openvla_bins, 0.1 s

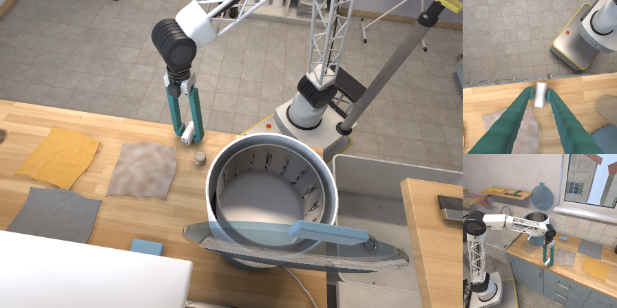R -165 -86 1027, -5 47 88, 93 34 -13, 49. Camera 913, 5 -47 -88

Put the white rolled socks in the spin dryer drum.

129 122 118 128 128 128 60
